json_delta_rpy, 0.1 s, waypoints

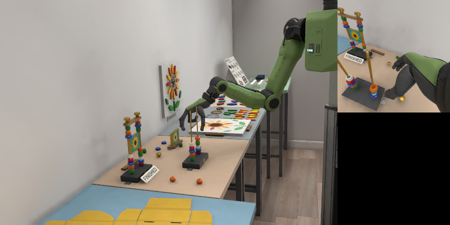R 586 -227 127, 24 29 -92, 75 -66 -1, 70, tips 15 5 124, 23 89 125, 6 91 125, -10 40 66. Base. Camera 1198 1177 554, -33 -92 -22, -93 35 -6

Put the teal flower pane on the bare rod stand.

{"arm": {"position": {"x": 8.8, "y": -78.6, "z": 0.2}, "rotation": {"roll": -8.2, "pitch": 5.8, "yaw": -2.6}, "grip": 0.42, "thumb": {"thumb_x": -0.1, "thumb_y": 16.3, "thumb_z": 0.2}, "index": {"index_x": 0.0, "index_y": -16.0, "index_z": 0.2}, "middle": {"middle_x": 0.0, "middle_y": -16.4, "middle_z": 0.0}, "ring": {"ring_x": 0.0, "ring_y": -0.5, "ring_z": -0.8}}}
